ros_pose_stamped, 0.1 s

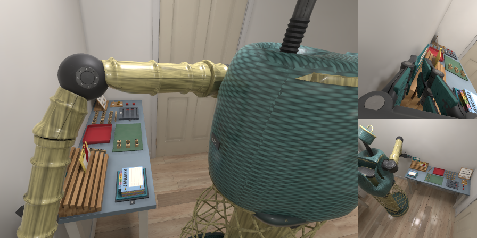R 769 -95 973, 23 -95 -20, -96 -26 11, 12. Base. Camera 441 429 1596, -23 -84 -50, -97 21 8
pose: {position: {x: 0.7691, y: -0.0951, z: 0.9725}, orientation: {x: 0.636, y: -0.443, z: 0.475, w: 0.417}}
gripper: {position: 0.0120}
base: {forward: 0.0000, left: 0.0000, turn_left: 0.000}

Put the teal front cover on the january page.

pose: {position: {x: 0.7698, y: -0.0985, z: 0.9713}, orientation: {x: 0.636, y: -0.443, z: 0.475, w: 0.417}}
base: {forward: 0.0001, left: 0.0000, turn_left: 0.000}
